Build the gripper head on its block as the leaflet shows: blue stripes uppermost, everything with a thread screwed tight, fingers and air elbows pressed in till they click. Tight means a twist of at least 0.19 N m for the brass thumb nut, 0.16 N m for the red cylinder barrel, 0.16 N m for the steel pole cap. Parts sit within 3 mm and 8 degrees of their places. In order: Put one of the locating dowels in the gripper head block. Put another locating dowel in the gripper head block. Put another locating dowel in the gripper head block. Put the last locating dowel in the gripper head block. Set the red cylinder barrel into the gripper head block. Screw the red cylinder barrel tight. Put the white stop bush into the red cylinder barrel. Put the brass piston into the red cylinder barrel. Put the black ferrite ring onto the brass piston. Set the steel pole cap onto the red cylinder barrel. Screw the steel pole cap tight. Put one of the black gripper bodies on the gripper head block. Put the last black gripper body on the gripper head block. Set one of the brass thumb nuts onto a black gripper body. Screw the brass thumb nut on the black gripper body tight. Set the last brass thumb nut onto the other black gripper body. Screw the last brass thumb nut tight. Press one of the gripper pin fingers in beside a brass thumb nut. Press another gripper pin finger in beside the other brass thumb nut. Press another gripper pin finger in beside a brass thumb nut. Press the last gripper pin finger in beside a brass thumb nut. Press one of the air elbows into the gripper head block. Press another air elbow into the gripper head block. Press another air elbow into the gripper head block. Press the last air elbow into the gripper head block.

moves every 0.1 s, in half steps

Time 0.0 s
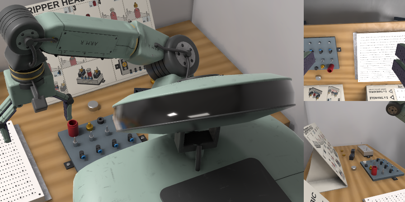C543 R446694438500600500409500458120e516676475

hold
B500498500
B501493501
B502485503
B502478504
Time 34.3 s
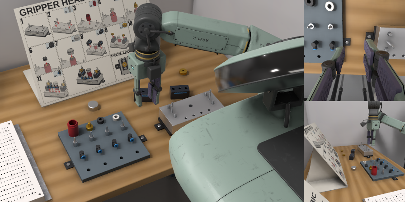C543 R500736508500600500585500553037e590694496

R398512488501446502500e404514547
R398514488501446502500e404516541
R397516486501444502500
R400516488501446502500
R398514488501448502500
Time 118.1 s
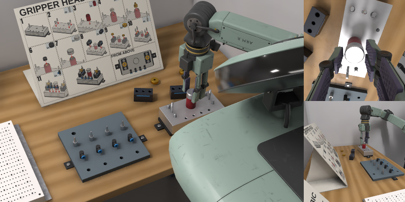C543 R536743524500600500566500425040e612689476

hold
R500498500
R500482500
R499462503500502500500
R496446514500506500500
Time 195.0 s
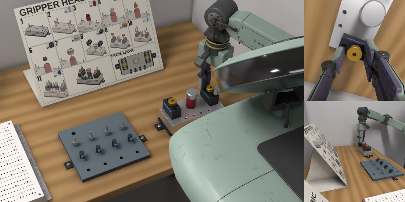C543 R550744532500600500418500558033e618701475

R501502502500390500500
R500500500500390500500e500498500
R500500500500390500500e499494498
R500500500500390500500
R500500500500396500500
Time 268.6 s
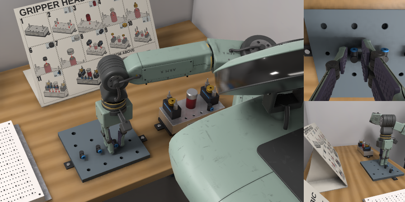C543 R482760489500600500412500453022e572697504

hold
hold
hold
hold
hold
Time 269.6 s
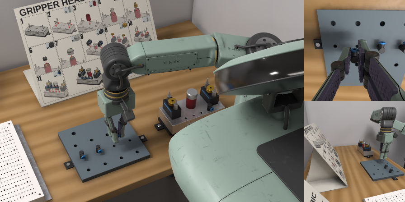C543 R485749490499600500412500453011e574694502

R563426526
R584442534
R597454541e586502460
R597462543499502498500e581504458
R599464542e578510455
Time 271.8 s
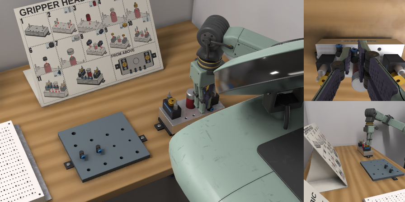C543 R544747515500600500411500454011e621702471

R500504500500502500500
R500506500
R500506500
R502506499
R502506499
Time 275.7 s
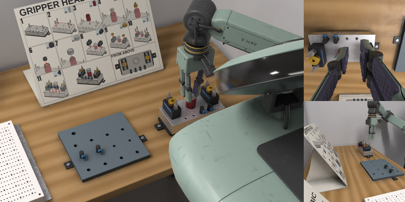C543 R531732510500600501411500455022e613691476

R406514460e442472543
R407520458e439480544
R405522457e431508561
R406520460498498501500e425512561
R406520460e420502552
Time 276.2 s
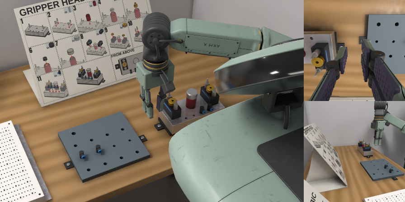C543 R506736498501600500411501454023e594688490

R405520459e412514555
R405520459501500502500e409516550
R405524459
R408528460e404514536
R418532465e410532535
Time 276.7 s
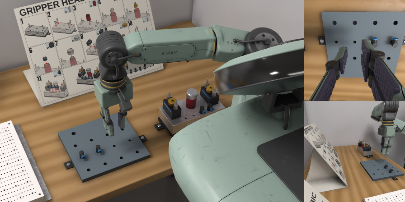C543 R480743487501600500411501454023e569690502

R442544476e436534524
R469550487
R487542493
R497528497
R500514500
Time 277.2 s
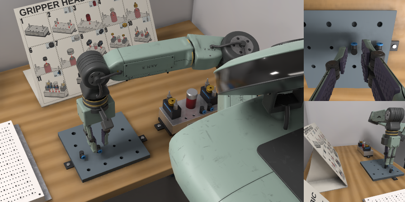C543 R472753483500600500411500454023e559696506

R501504502
hold
hold
R500514500
R500528500
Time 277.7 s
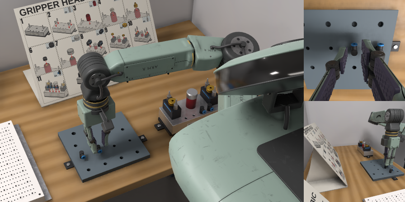C543 R472755483500600500411500454023e559697506

R500532500
R500524500
R500512500
hold
R500500500
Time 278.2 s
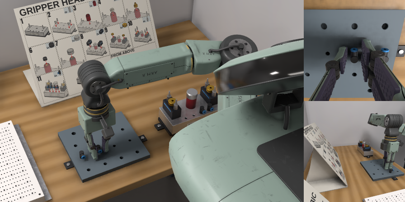C543 R472760483500600500411500454023e559699507

R500500500500500500477
hold
hold
hold
hold
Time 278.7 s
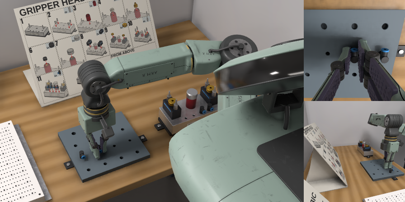C543 R472760483500600500411500454011e559699507

hold
hold
hold
R500478500
R505454503
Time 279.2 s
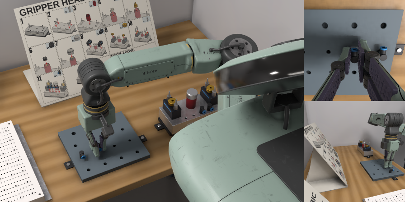C543 R472757483500600500411500454011e559699507

R524434511
R546426521
R573434532
R590448539
R599460542
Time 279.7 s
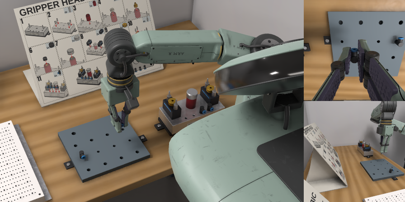C543 R489740491499600500411499454011e575694502

R599468542
R602468543
R604468543e590492447
R602468543e588476434
R602468543e577486438
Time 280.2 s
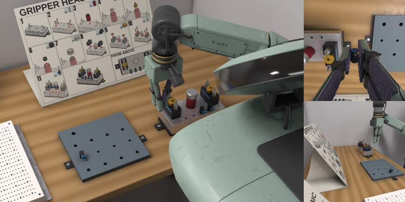C543 R516731502499600500411499454011e600694490

R602474545e571482432
R602486543e564494436
R585520536e554516452
R563554528e543512457
R533572517e530508470
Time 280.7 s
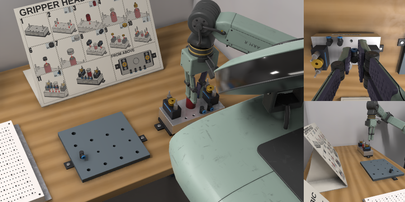C543 R538736512500600499411500454011e616695475

R511572503
R500556500
R500536500
R500518500
hold
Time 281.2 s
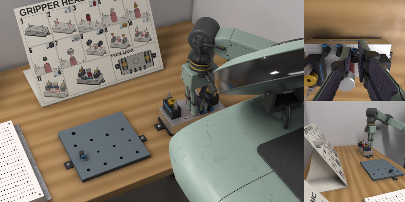C543 R538747512500600500411500454011e618699474

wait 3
R499502498
R499504498
R500506500
R501508502
R501508502
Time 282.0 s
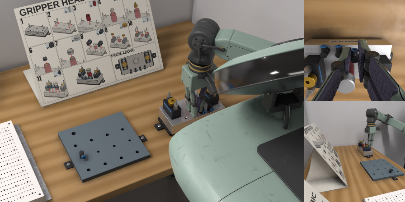C543 R538748512500600500411500454011e619700474

R503506501
R502508499
R500512500
R498512501
R500510500
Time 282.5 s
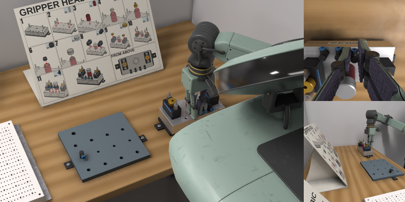C543 R538751513500600500411500454011e619701474

hold
hold
hold
R500504500
R500508500
R500510500
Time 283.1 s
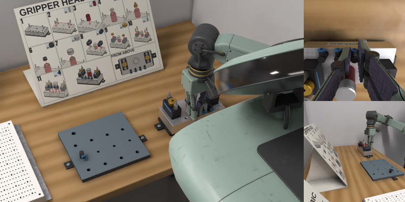C543 R538752512500600500411500454011e619702474

R500512500
R500514500
R500516500
hold
hold
R500510500
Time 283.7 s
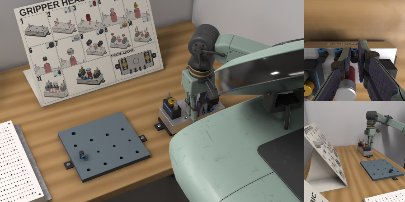C543 R538752512500600500411500454011e619702474

R500504500
R500500500
R500496500
hold
hold
R497496499500500500510
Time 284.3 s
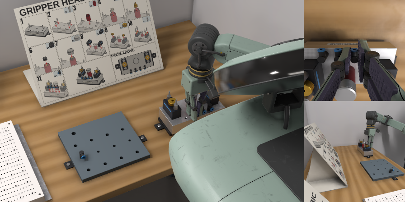C543 R538752513500600500411500454011e619702474

R497496499500500500504
hold
R500496500
R500480500
R499458498
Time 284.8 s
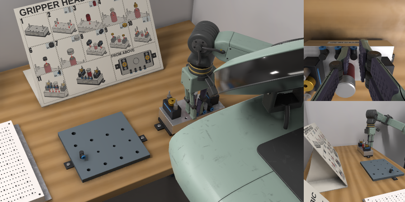C543 R538750512500600500411500454015e619701474

R495428497
R488414495500502500500e481452500
R473436488500514500500e477450501
R456466480500530500508e473454506
R449488478500540500500e469458510
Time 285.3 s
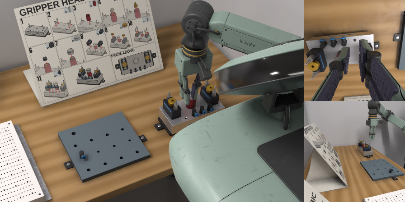C543 R531733509500600500405500468015e614690474

R449496478500546500500e469460510
R454504479498550501500e473486521
R454506479498554501500e474514538
R452508480501556502500e472514536
R452510480501556502500e470506530
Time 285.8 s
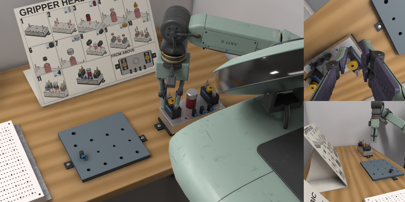C543 R518734503500600500401500516023e606687481

R454510479500560500500e467500529
R454512481500560500500e465502530
R454512479500562500500e465504530
R453512477500564500500e463514535
R454510479501564502500e463504528
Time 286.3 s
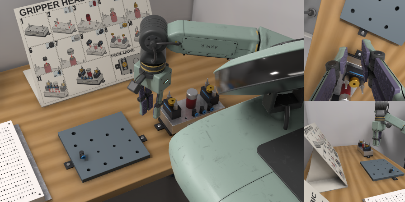C543 R505737497501600500426500568023e595688489

R452512480501566502500e460504527
R454510481498566501500e457512530
R452512480498566501500e455510529
R452512480501566502500e454510527
R454510479501564502500e457506522
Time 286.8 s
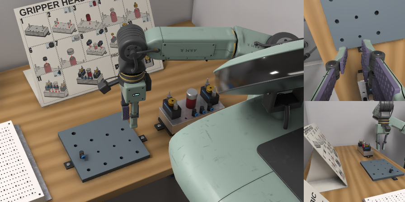C543 R493740492500600500478500598023e583689497

R454510479500566500500e453508523
R452512480500566500500e450504520
R452512480500564500500e450494514
R454510479500562500500e450504516
R454510479501560502500e452504513
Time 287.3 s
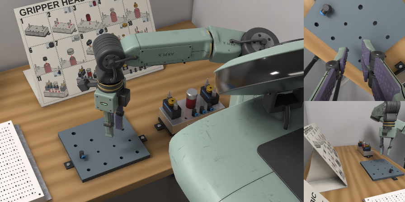C543 R480743486501600500537500593023e569690502

R454512481501558502500e452506513
R454510479500556500500e448510514
R453512477500554500500e449504510
R454514479501550502500e449514510
R454516481501546502500e451516509
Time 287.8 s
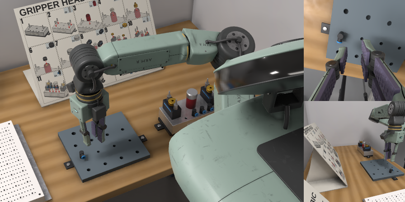C543 R467747480500600500577500563023e555692505

R459524482500542500500e453508504
R466528486500534500500
R481528491501518502500
R492524496
R499516498
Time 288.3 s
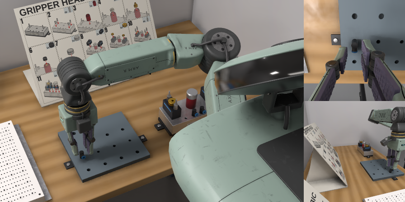C543 R461754477500600500589500547023e547693505

R500506500500500500500
hold
hold
R503514501500502500500
R503528501
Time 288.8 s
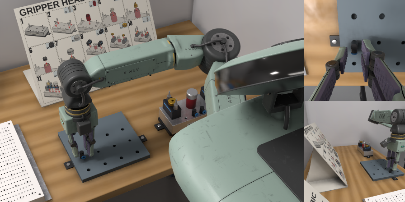C543 R461756478500600500589500546023e547694506

R500530500
R500522500
R500512500
hold
hold
R500500500500500500477
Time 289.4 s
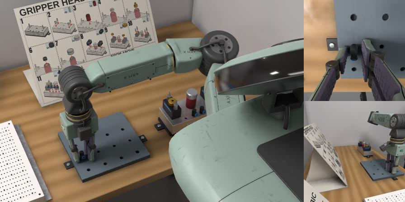C543 R461760478500600500589500546023e547696506

hold
hold
hold
hold
hold
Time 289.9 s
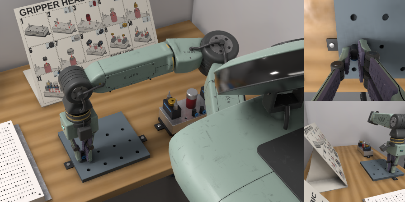C543 R461760478500600500589500546011e547696506

hold
hold
R500480500
R503458501
R517436507
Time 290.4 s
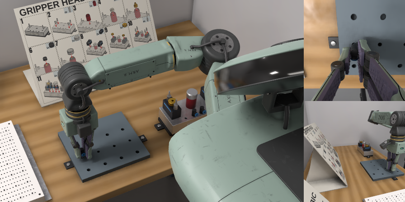C543 R461756478500600500589500546011e547694506

R538426515
R563432526
R580450536e587498491
R593462542
R595470541
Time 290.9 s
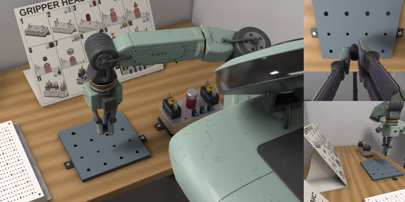C543 R479740486499600500589500545011e567691503

R595474541499498498500
R595476541
R597476541499498498500
R597474543
R597474543e582496449
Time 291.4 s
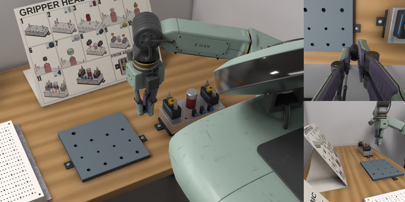C543 R504733497499600500588501547011e592694495

R597478543e579494444
R597484541499498498500e573492439
R595496541e566492437
R576526535e555512453
R554558525
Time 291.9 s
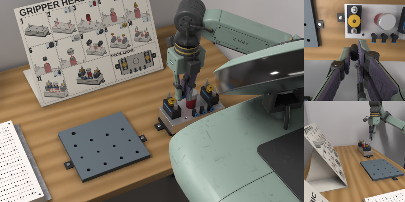C543 R529731508499600500588501548011e611694480

R525572513
R509568503
R500548500
R499532498
R500514500
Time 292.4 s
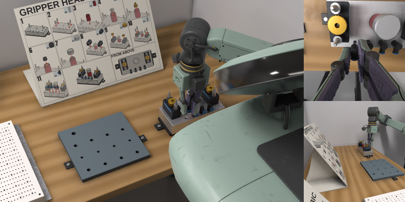C543 R532746509500600500588500548011e615702479

R500504500
R500500500
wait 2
R500502500
hold
R500506500
R500508500
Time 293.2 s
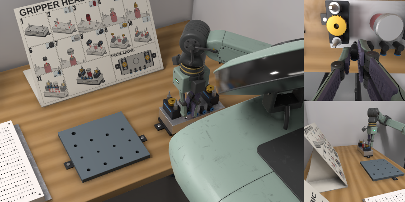C543 R532748509500600500588500548011e615703479

R501506502
R503506501
R503508501
R500510500
R500510500
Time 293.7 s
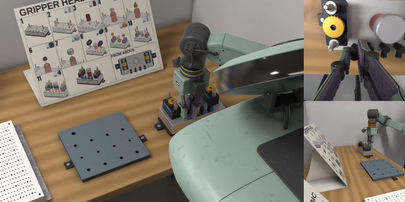C543 R533750510500600500588500548011e616704479

R500510500
R500508500
hold
hold
hold
R500504500
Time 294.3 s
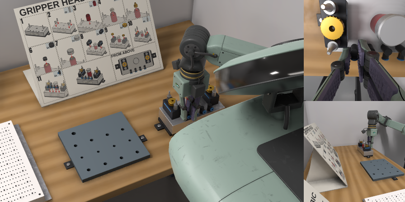C543 R533751510500600500588500548011e616704479

R500508500
R500510500
R500512500
R500514500
R500516500
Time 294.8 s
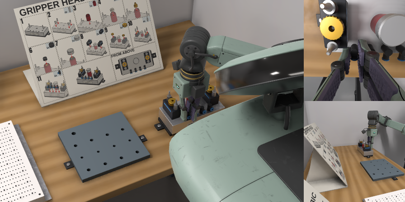C543 R533752510500600500588500547011e616705479

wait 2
R500510500
R500504500
R500500500
R500496500
hold
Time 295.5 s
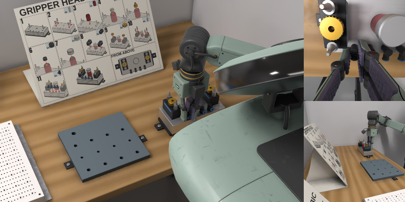C543 R533752510500600500588500547011e616705479

hold
R497496499500500500510
R497496499500500500504
hold
R500498500
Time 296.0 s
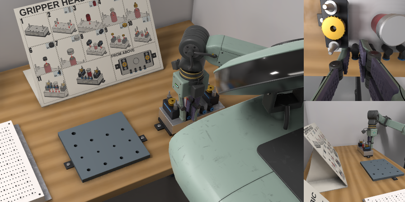C543 R532751509500600500588500547015e616704479

R500480500
R500456500
R500426500
R500410500
R499418498
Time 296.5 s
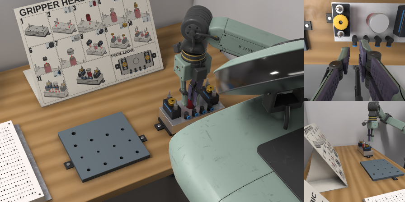C543 R532735509500600500588500547015e614697478

R499436498500500500540
R500450500500500500540
R499456503500500500540
R500464500500500500540
R500474500500500500540
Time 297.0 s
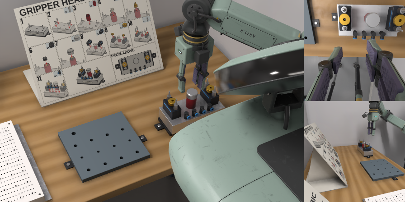C543 R532722509500600500588500547044e612690477

R500484500500500500540
R500496500500500500540
R500500500500500500532
hold
hold
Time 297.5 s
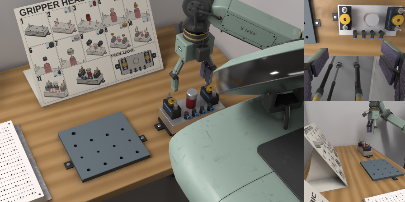C543 R532721509500600500588500547089e611689477

hold
hold
hold
hold
hold
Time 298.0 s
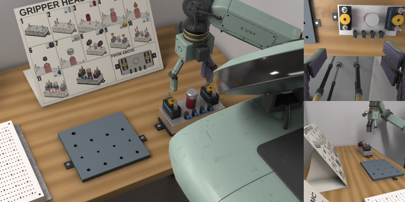C543 R532721509500600500588500547090e611689477

hold
hold
hold
hold
hold
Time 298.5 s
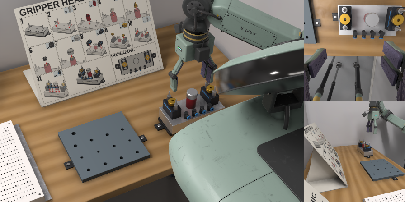C543 R532721509500600500588500547090e611689477

done
